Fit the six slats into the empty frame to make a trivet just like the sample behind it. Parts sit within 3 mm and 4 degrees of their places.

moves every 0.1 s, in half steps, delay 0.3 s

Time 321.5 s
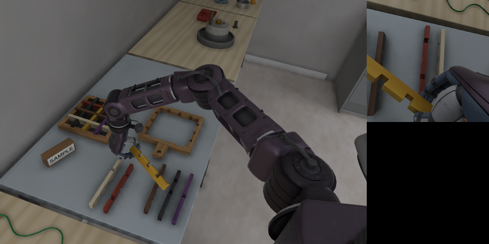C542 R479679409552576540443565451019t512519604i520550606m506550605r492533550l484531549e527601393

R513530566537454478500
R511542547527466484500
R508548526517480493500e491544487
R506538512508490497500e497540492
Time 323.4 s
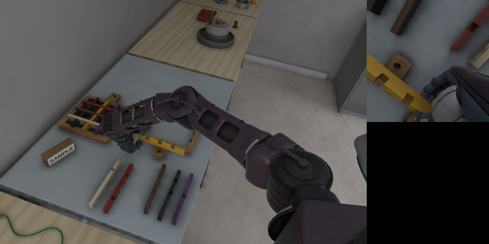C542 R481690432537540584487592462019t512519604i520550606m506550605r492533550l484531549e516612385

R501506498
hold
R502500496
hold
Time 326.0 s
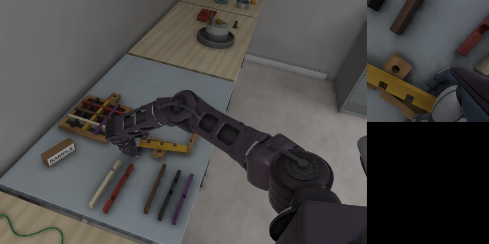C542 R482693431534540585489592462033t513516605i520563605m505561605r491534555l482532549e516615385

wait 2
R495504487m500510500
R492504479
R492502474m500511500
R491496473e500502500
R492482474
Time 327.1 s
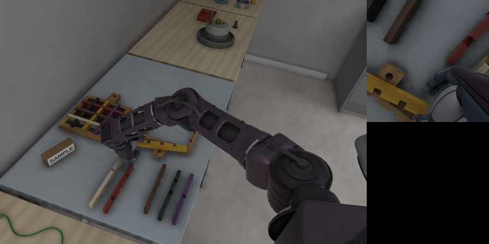C542 R480691426534540585489592462038t513516605i520563605m505571605r491534555l482533550e516613385

hold
hold
R499500497m500498500
hold
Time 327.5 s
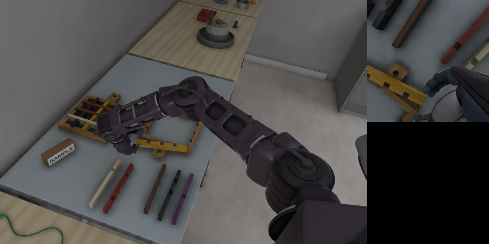C542 R479682423534540585489592462037t513515605i520563605m505567606r491534555l482533550e519607389

hold
B499497501
B497489504
B493477507
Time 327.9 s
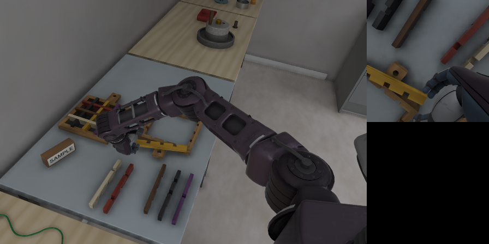C542 R479682423534539585489592462035t513516605i520563605m505563606r491534555l482533550e519607388

B490466511
B487457514
B485451516
B484449516
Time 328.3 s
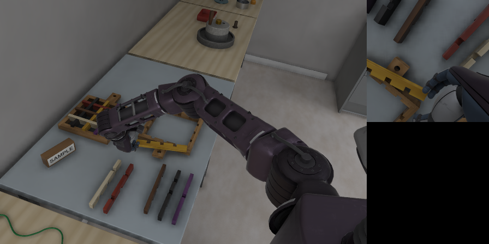C542 R479681426533539586490592462035t513516605i520563605m505563606r491534555l482533550e519607392

B485450516
B487454515
B489461513
B491471510
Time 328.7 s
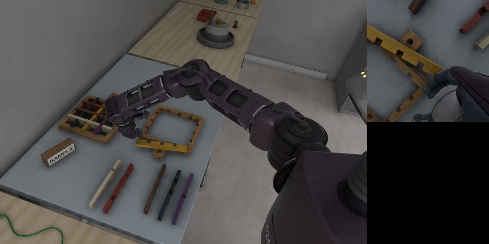C542 R480682444529540587492592461035t513516605i520563605m505563606r491534555l482533550e521607409

B494482506
hold
hold
hold
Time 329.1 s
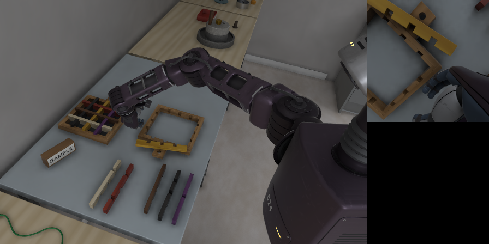C542 R479682456526540588493592461035t513516605i520563605m505563606r491534555l482533550e522607424

hold
hold
hold
hold
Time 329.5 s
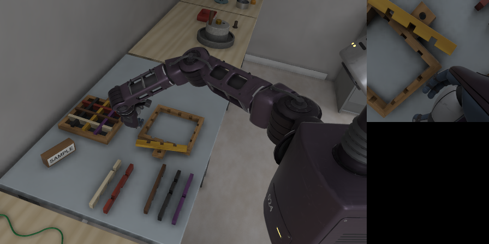C542 R479681455526539588493592461035t513516605i520563605m505563606r491534555l482533550e522607425

hold
hold
hold
R509496486482498505500t500502500i500498500m500498500
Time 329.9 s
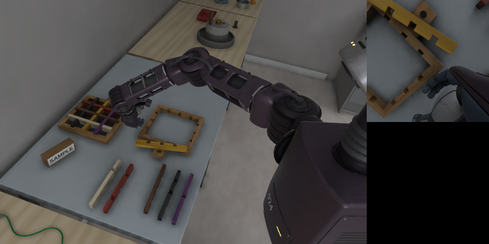C542 R479682456526539588493592461035t513516605i520563605m505563606r491534555l482533550e522607425

R517494475465496508500t500504499i500499500m500498499
R526492464448492511500t501510498i500496499m500495498r500500498l500500498
R531492459438492515500t500503500i500499500m500498500r500499500l500500499
R532492456431492516500t500508499i500496500m500495500r500500499l500500499
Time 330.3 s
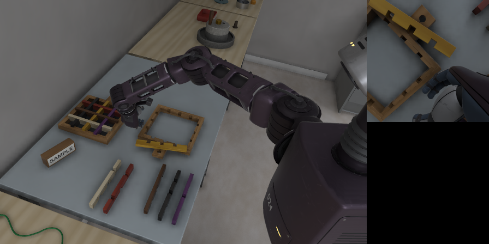C542 R480682454524547585492588454033t513516605i520562605m505562606r491534555l482533550e524606426

R532494456431490514500t499496501i500500501m500502501r500500501l500500501
R530494455430490513500
R530496457430490513500t500494501
R528498460433492510500m500501500
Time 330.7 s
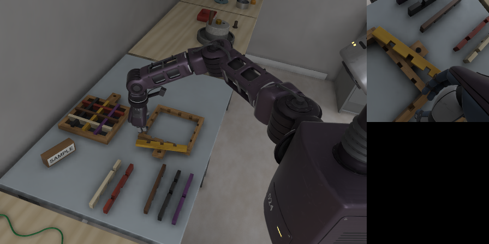C542 R485681445513581557488559420022t513524604i520559605m505558605r491534555l482533549e537604435

R526504464438492508500
R518514471455494507500
R511524481471496506500
R505518489486500502500
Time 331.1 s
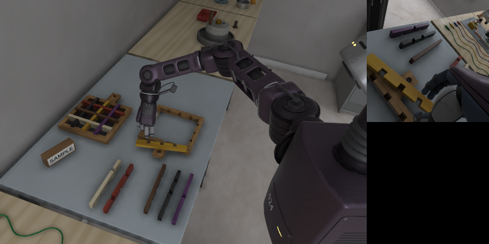C542 R491681435503599513492513401029t513518604i520560605m505561605r491534555l482533550e545605438

hold
R502500496
R502500496500500500500
hold
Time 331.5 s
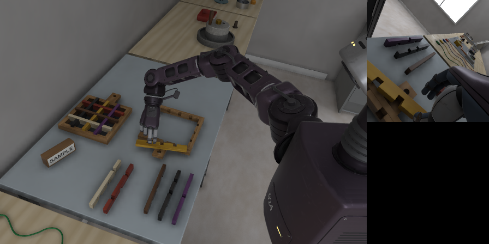C542 R493685431499600494493494400029t513518605i520560605m505561605r491534555l482533550e544609437

hold
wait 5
R501520498
R501540498e475516488
R501544498500502500500e477520487
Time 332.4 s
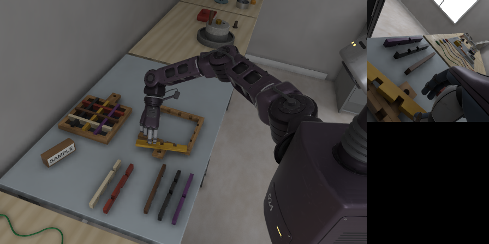C542 R493685431499600494493494400029t513518605i520560605m505561605r491534555l482533550e544609437

R499534497
R503520499
hold
hold
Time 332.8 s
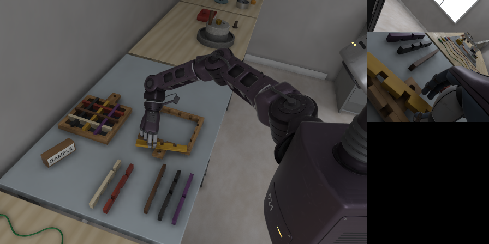C542 R493692431499600494493494400029t513518605i520560605m505561605r491534555l482533550e541612435

hold
Rt500497500
Ri501501500
hold
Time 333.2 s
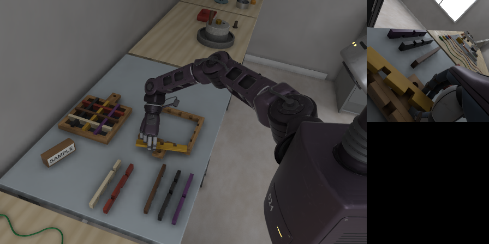C542 R493694431499600494492494400028t513520604i520560605m505561605r491534555l482533550e540613434

Rt500497501
Ri500502500
Rt500500501i500499500m500498500
Rt500505500i500496500m500495500
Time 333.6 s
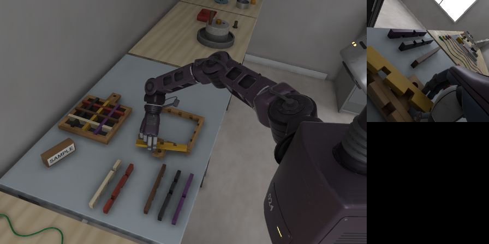C542 R493694431499600494492494400028t513519604i520559605m505561605r491534555l482533550e540613434

Rt500506500
Rt500507499i500495500m500495500
Rt500501500i499495500m500497500
Ri499495500m500500499
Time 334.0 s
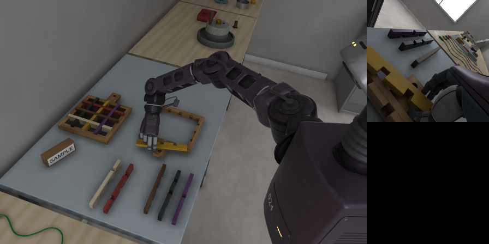C542 R493694431499600494492494400025t513520605i520559605m505558605r491534555l482533550e540613434

R501502498t500502499i499499499m500499499
Rt501511497i499496498m500496498r500500499l501500499
Rt501518495i499493498m500492498r500500497l501500498
Rt502520494i499490498m500490497
Rl501500498
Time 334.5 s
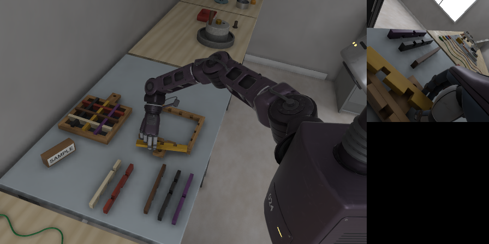C542 R493694431499600494492494400022t513522605i520556605m505556605r491534555l482533550e540613434

Rm499490496r500500498l501500498
Rr500500498
Rr500500498l500500498
hold
Rt501519493r500500498l501499501
Ri499494498
